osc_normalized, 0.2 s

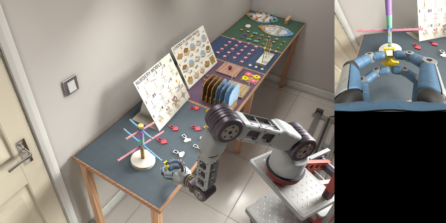R 740 -291 894, 27 -93 -25, -96 -28 0, 15, tips 18 -17 131, 18 15 131, -18 9 128, -18 -8 128. Base. Camera 1164 559 2047, -34 -68 -64, -89 45 0

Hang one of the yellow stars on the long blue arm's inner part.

[0.021, -0.057, -0.002, -0.087, -0.036, 0.014, 0.99, 0.000, 0.000, 0.000, 0.000, 0.000, 0.000, 0.000, 0.000, 0.000, 0.000, 0.000, 0.000, 0.000, 0.000, 0.000]
